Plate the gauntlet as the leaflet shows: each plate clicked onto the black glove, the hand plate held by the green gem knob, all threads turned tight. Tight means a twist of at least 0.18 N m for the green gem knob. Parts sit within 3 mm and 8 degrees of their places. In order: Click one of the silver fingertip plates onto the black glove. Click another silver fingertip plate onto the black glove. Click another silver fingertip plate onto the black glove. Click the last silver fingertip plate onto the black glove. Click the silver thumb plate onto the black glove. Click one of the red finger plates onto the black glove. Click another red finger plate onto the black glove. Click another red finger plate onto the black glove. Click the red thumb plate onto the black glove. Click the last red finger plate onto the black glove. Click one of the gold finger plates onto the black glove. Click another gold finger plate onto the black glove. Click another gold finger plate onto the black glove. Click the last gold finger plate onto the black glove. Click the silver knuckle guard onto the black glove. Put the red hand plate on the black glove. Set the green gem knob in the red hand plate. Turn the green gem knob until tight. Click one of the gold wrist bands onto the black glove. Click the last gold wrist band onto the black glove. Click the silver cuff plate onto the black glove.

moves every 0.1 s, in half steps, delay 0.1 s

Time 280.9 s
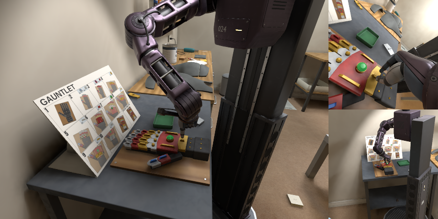C528 R520594388498600503525498597008t513523604i513552606m505537557r491534550l482534546e481509399

Ri500501500m500500504r500500502l500500502
Rm500500502
Rm500500502r500500502l500500501
Ri500499500r500500502l500500501
B494499500
B481497501
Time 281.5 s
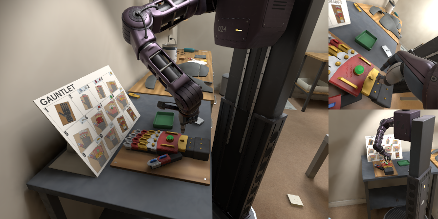C528 R520591389498600503525497597008t513525605i513554606m505537562r491534554l482534549e481508399

Rr500499501 B464494502
B452492503
B447492503
R504498503500500500500 B450493503
B460494503
